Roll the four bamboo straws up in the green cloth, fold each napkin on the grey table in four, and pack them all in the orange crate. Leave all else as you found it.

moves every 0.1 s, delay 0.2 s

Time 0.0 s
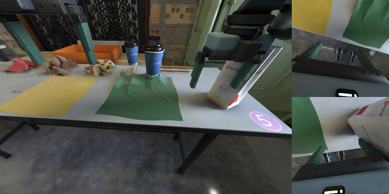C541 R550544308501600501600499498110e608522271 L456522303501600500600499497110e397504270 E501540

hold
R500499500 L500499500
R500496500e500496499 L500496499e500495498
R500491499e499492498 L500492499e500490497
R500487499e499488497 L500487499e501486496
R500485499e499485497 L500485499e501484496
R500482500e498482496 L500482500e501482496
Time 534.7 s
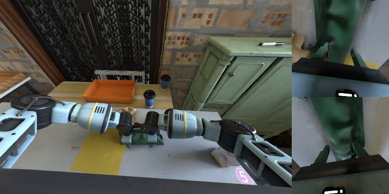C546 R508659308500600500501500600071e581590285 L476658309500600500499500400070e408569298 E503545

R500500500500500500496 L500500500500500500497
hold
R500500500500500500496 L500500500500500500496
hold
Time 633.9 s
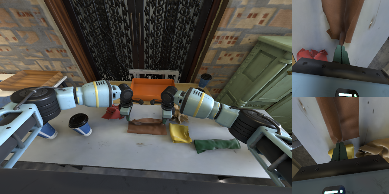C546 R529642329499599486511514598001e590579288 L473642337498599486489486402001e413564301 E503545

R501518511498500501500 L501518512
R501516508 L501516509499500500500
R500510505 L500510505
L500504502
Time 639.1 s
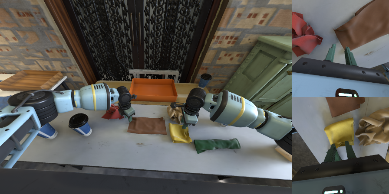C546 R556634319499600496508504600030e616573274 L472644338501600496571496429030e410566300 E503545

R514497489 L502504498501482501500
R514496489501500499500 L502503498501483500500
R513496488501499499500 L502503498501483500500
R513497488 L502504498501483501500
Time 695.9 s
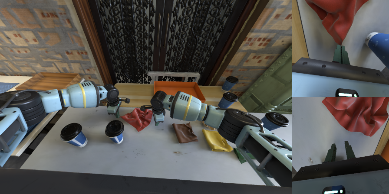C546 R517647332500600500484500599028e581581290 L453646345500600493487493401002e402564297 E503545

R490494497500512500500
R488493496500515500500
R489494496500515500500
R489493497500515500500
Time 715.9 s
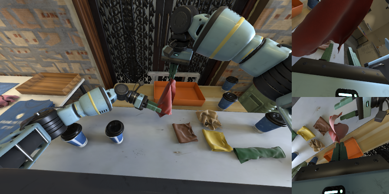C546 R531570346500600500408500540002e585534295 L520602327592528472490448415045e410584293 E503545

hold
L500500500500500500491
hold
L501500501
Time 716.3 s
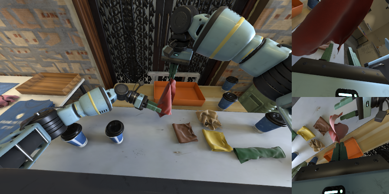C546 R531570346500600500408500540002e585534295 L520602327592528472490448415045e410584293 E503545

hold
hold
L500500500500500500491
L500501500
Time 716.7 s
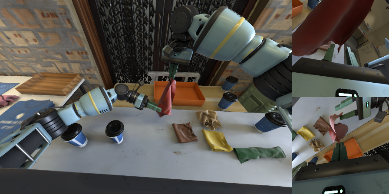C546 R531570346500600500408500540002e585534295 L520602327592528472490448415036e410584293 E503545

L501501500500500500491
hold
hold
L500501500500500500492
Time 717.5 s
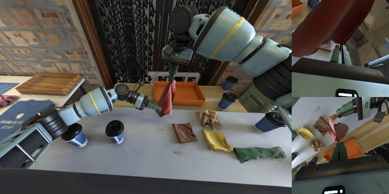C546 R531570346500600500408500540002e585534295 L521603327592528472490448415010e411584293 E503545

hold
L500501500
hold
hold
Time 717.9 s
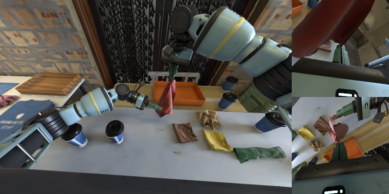C546 R531570346500600500408500540002e585534295 L521603328592528472490448415002e411584294 E503545

hold
hold
hold
hold
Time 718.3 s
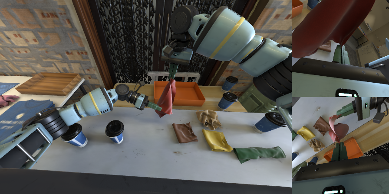C546 R531570346500600500408500540002e585534295 L521603328592528472490448415002e411585294 E503545

hold
hold
hold
hold
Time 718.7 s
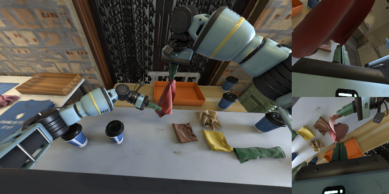C546 R531570346500600500408500540002e585534295 L521603328592528472490448415002e411585294 E503545

hold
hold
hold
hold
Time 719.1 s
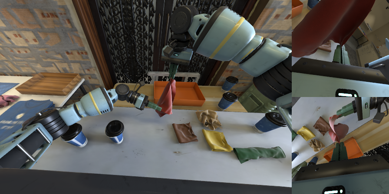C546 R531570346500600500408500540002e585534295 L521603328592528472490448415002e411585294 E503545

hold
hold
hold
hold
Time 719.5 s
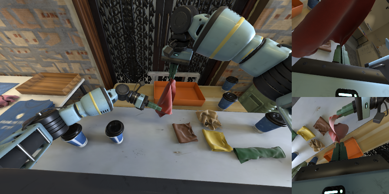C546 R531570346500600500408500540002e585534295 L521603328592528472490448415002e411585294 E503545

hold
hold
hold
hold
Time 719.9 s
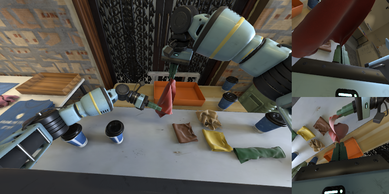C546 R531570346500600500408500540002e585534295 L521603328592528472490448415002e411585294 E503545

hold
hold
hold
hold
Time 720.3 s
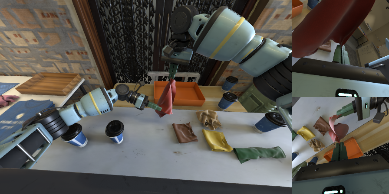C546 R531570346500600500408500540002e585534295 L521603328592528472490448415002e411585294 E503545

hold
hold
hold
hold
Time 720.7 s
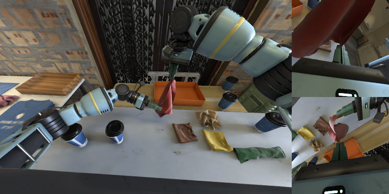C546 R531570346500600500408500540002e585534295 L521603328592528472490448415002e411585294 E503545

hold
hold
hold
hold
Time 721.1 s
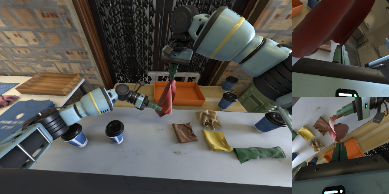C546 R531570346500600500408500540002e585534295 L521603328592528472490448415002e411585294 E503545

hold
hold
hold
hold
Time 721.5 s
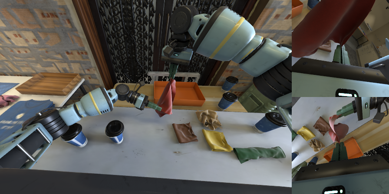C546 R531570346500600500408500540002e585534295 L521603328592528472490448415002e411585294 E503545

hold
hold
hold
hold
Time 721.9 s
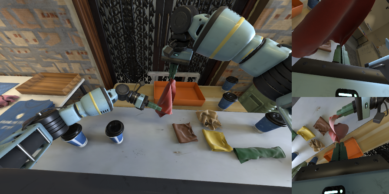C546 R531570346500600500408500540002e585534295 L521603328592528472490448415002e411585294 E503545

hold
hold
hold
hold
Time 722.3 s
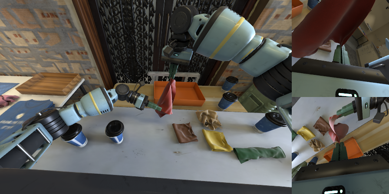C546 R531570346500600500408500540002e585534295 L521603328592528472490448415002e411585294 E503545

hold
hold
R499504501500506500500 L494498505502501506500
R498508501500512500500 L487496509505503512500
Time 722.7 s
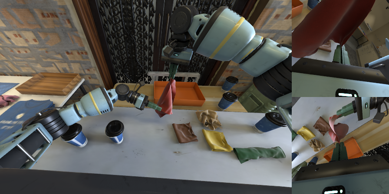C546 R531570346500600500408500540002e585534295 L521603328592528472490448415002e411585294 E503545

R497510502500514500500 L484494512507503514500
R497510502500515500500 L485497511507503514500
R497510501500515500500 L485496511507504514500e500471510
R498510501500514500500 L485495510507504514500
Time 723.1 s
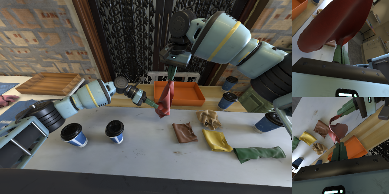C546 R530573347500600500416500555002e585536295 L516601331585545472495454412002e410577297 E503545

R498510502500514500500 L485495511507504514500
R497509502500515500500e498501501 L485496511507504514500
R497509502500515500500 L485496511507503514500
R498509501500515500500 L485496510507503515500
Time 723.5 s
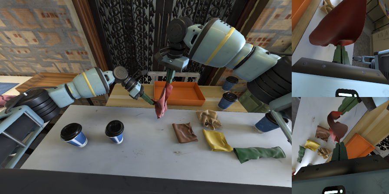C546 R529577347500600500431500572002e584538295 L509599336572564473498463407002e410566300 E503545

R497510501500514500500 L485495511507504515500
R497510502500514500500 L486495511507504514500
R497510502500515500500 L485496511507504514500
R497510501500515500500 L484496511507503514500e508478503
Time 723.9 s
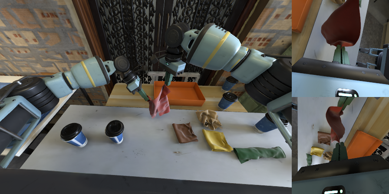C546 R528581348500600500448500585002e584539296 L503597340555580477500472404002e413556303 E503545

R497509501500514500500 L485495510507503514500
R498509502500514500500 L486495510507504514500
R498510502500515500500 L485496511507504514500
R498510502500515500500 L485496511507504514500
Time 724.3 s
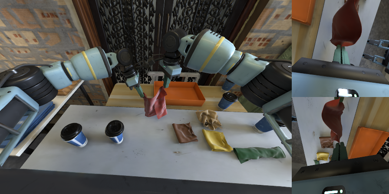C546 R527585349500600500468500595002e583542296 L496595345536592484500483402002e417547304 E503545

R497509501500515500500 L485495511507503514500
R497510501500515500500 L485495511507503514500
R498510502500514500500e497502501 L485496510507504514500
R498509502500513500500e498501501 L486496510507504513500
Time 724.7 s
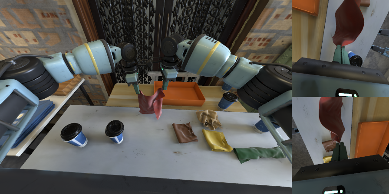C546 R526590349500600500490500600002e582544297 L490594350516598492497493400002e421541305 E503545

R498505501500508500500 L491497507505502509500
R499502500500503500500
hold
hold
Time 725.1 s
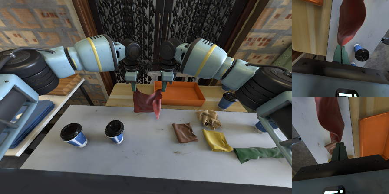C546 R525593350500600500506500600002e581545297 L485592353500600500494500400002e424537305 E503545

hold
hold
hold
L501501499
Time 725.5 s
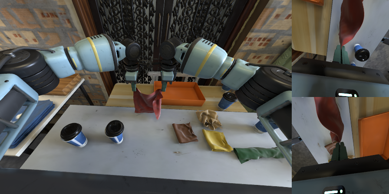C546 R525592350500600500506500600002e581545297 L485592353500600500494500400002e425536305 E503545

hold
hold
hold
hold
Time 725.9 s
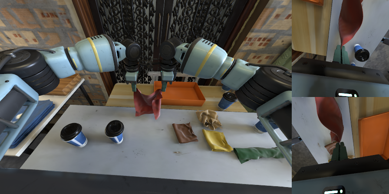C546 R525593350500600500506500600002e581545297 L485592353500600500494500400002e425537305 E503545

hold
hold
hold
hold
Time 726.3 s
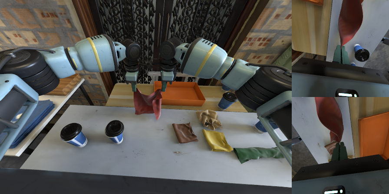C546 R525593350500600500506500600002e581545297 L485592353500600500494500400002e425537305 E503545

hold
hold
hold
hold
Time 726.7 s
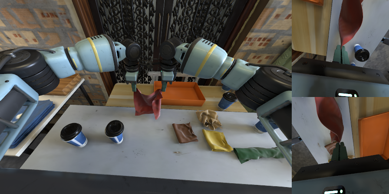C546 R525593350500600500506500600002e581545297 L485592353500600500494500400002e425537305 E503545

hold
hold
hold
hold
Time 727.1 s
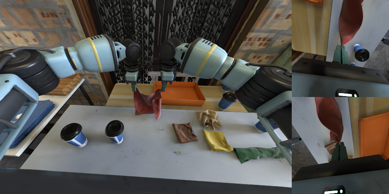C546 R525593350500600500506500600002e581545297 L485592353500600500494500400002e425537305 E503545

hold
hold
hold
R499502499500500507500 L503494499
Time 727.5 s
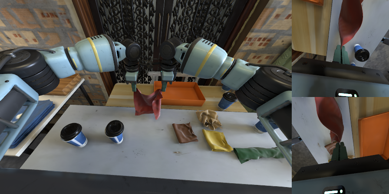C546 R525593350500600500506500600002e581545297 L485592353500600500494500400002e425537305 E503545

R498503498500500514500 L507487498e506490499
R500504497501500516500 L510484497
R499503497501500516500 L509485497
R498505497500500517500 L508486496
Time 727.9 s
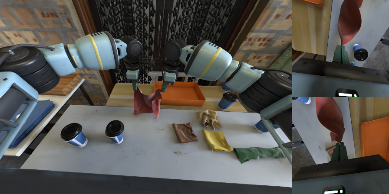C546 R524594349487599500506500600002e585548296 L487589352500600500494500400002e426535305 E503545

R497503499501500517500 L507485497
R498504498501501516500 L508485497
R499504498501500516500 L509485497
R499503498501500517500 L509485497
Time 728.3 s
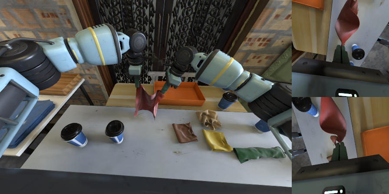C546 R524595348466594502506500600002e595555292 L490584351500600500494500400002e428532305 E503545

R498503498501500517500 L508485497
R498504497501500516500 L508486497
R498504497501500516500e514518488 L508486497
R498504498501500517500 L508485497
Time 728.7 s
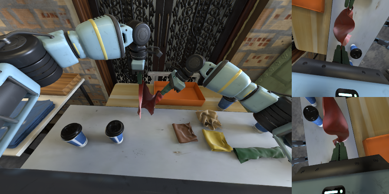C546 R523597347442581503506500600002e602563287 L494576349500600500494500400002e432529304 E503545

R498504498501500517500 L508485496e508490498
R498504497501500516500 L508485497e510489498
R499503498501500515513 L508486497
R500501499500500510500 L505492498
